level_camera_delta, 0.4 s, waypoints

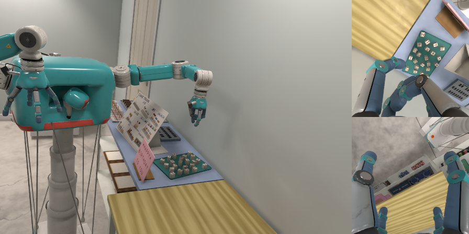R -388 318 762, 0 100 0, 81 0 58, 126, tips 0 -73 123, 72 0 123, 0 72 123, -72 0 123. L 155 426 1157, 0 100 0, -97 0 -24, 0, tips 0 -24 80, 20 0 123, 0 5 96, -20 0 123. Base. Camera 759, 5 34 94, 99 -15 0

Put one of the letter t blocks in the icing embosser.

R500500501 L509580564500495500500t500500504i500500500m500507489r500500500 B500500500
